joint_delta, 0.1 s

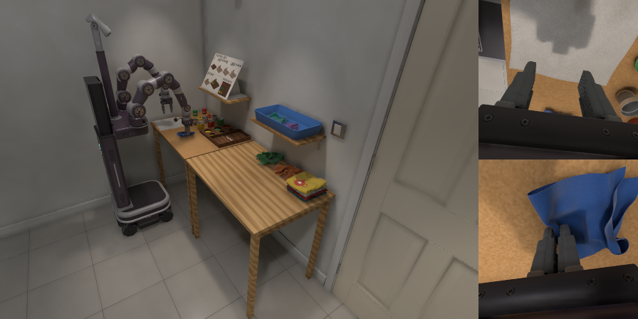R joints -7 33 29 96 6 21 -3, 440 -133 37, 1 4 -100, -7 100 4, 8. L joints -1 9 34 105 4 32 -92, 393 172 133, -1 -4 -100, 100 0 -1, 58. Torso joints 657. Base. Camera -306 -2020 951, 48 72 -50, 84 -54 2

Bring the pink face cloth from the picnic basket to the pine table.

R477447481529473536564498 L500500500500500499500500 B500500500
